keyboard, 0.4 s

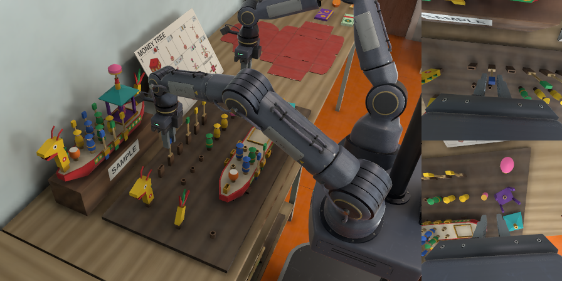R 123 770 1258, 0 100 0, 44 0 90, 22. L -128 854 998, 0 100 0, 44 0 90, 22. Base. Camera 1746, 0 65 76, 100 0 0

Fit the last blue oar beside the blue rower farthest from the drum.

L> x12
